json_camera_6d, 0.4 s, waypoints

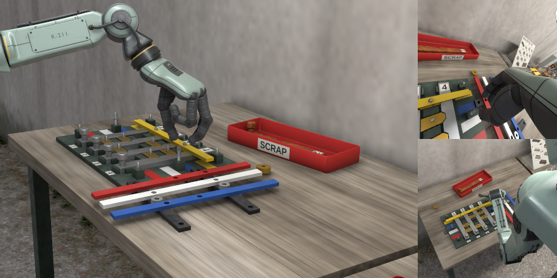R -52 -11 1428, 1 95 31, 95 8 -29, 26, tips 20 33 149, 31 79 150, 8 78 150, -13 49 79. Base. Camera 501, 1 -95 -30
{"arm": {"position": [-0.052, -0.011, 1.428], "rotation": [0.299, -0.298, 0.906, 0.954, 0.081, -0.289], "gripper": 0.026, "thumb": [0.020, 0.033, 0.149], "index": [0.031, 0.079, 0.150], "middle": [0.008, 0.078, 0.150], "ring": [-0.013, 0.049, 0.079]}, "base": [0.000, 0.000, 0.000]}

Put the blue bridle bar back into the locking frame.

{"arm": {"position": [-0.031, 0.016, 1.340], "rotation": [0.670, -0.219, 0.709, 0.742, 0.191, -0.642], "gripper": 0.026, "thumb": [0.020, 0.033, 0.149], "index": [0.031, 0.079, 0.150], "middle": [0.008, 0.078, 0.150], "ring": [-0.013, 0.049, 0.079]}, "base": [0.000, 0.000, 0.000]}
